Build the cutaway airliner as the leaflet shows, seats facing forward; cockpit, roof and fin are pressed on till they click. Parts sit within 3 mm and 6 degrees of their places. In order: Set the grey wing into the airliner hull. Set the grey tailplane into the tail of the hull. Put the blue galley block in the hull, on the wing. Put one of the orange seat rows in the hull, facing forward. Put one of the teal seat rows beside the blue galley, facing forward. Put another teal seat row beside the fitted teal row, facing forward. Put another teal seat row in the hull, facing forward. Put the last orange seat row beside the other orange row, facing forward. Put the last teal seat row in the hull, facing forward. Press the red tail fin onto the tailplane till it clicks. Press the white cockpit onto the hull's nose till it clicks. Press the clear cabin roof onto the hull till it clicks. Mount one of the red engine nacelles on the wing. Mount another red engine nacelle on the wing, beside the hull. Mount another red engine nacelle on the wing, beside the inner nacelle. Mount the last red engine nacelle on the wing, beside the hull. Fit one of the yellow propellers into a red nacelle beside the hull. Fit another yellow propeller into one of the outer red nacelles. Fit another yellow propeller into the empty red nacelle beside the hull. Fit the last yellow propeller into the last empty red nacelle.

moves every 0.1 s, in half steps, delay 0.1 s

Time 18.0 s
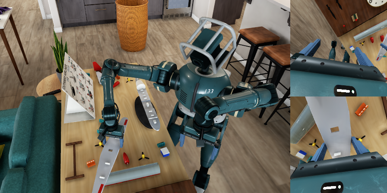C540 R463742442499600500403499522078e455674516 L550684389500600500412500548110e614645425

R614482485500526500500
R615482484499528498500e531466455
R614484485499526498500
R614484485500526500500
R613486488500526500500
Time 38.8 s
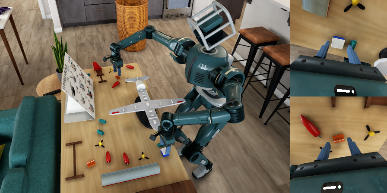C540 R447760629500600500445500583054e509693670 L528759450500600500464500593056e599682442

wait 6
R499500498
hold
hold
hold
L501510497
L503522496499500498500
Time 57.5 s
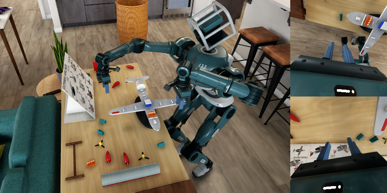C540 R438732543500600500540500408054e487684600 L544700470498600500474500596028e614661447

B507479535
B509474545
B511470552
R500500500 B513467557
B514464561
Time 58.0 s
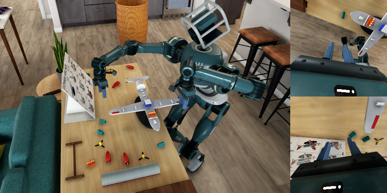C540 R434732529500600500552500414054e475684592 L548700470498600499461500592028e621661457

B514464563
B513464563
B513465562
B512467558
B511469553
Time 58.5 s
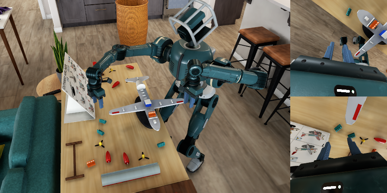C540 R432732505500600500569501428054e458684575 L556700473499600499442500581028e629661476

B510474545
B508479536
B505485527
B503491516
hold
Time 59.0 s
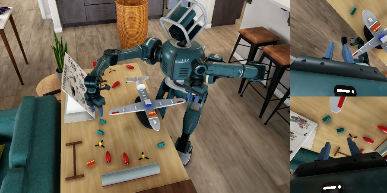C540 R433732488500600500580500440054e448684561 L561700475499600499430500571028e633661490

hold
hold
hold
hold
R500522500
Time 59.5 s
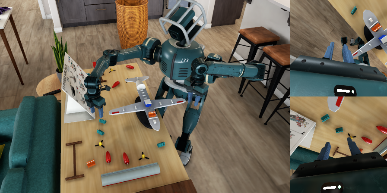C540 R434732487500600500580500440054e448684560 L561699475499600499429500571028e633661490

R502546499
R502574499
R502590499
R502594499
R502582499
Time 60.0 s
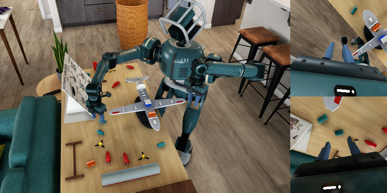C540 R434743487500600500580500440054e446690560 L561700475499600499429500571028e633661490

R502558499
R502538499
R500518500
R500510500
hold
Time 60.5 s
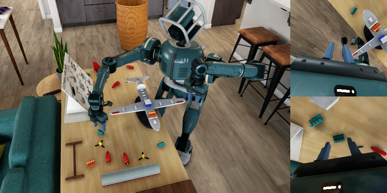C540 R434760487500600500580501440054e446697560 L561700475499600499429500571028e633661490

hold
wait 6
R501500502
hold
hold
hold
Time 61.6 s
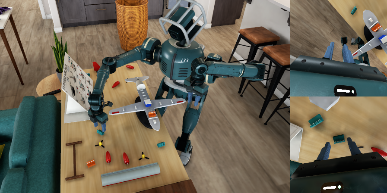C540 R434760487499600500580501440054e445697560 L561700475499600499429500571028e633661490

R500510500
R500522500
R500538500
R500544500
R500534500
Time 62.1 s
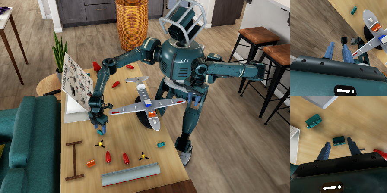C540 R434765487499600500580501440054e446699560 L561700475499600499429500571028e633661490

R500516500
hold
hold
R500500500500500500474
hold
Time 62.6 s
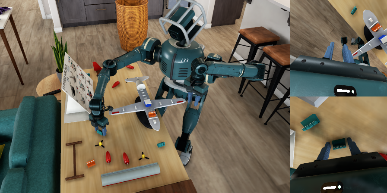C540 R434769487499600500580501441054e446702560 L561700475499600499429500571028e633661490

hold
hold
hold
hold
R500478500
R501454502500502500500
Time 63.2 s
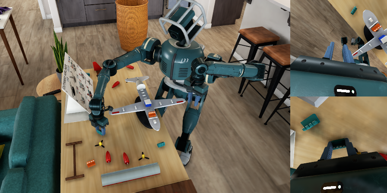C540 R434768487499600500580501441039e446702560 L561700475499600499429500571028e633661490

R507424505500506500500
R514408511500514500500
R526396520500526500500
R539396532502540499500
R556408544502554499500
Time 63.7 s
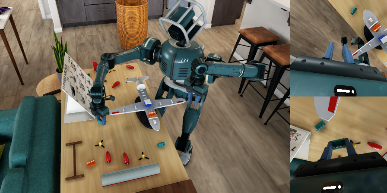C540 R438747490499600500571500430039e443692564 L561700475499600499429500571028e633661490

R569426552500568500500e480454544
R577446560500576500500e481462546
R582464564501580497500e484466544
R584480565501582497500e488474538
R584492565502584499500
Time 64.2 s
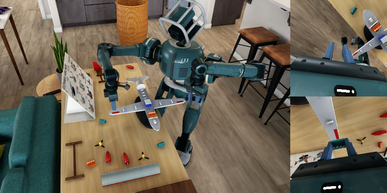C540 R457731504500600499516499401039e438681575 L561700475499600499429500571028e633661490

R586500564502584499500
R585508562500582500500
R585514562499584498500
R585520562499584498500
R583524563501584497500
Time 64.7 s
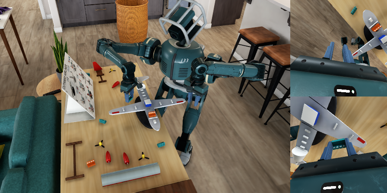C540 R479732520500600499445499416039e436677582 L561700475499600499429500571028e633661490

R583528563502582499500e508480494
R574528557502574499500
R562526547500562500500
R542518530499544498500
R525512519499526498500
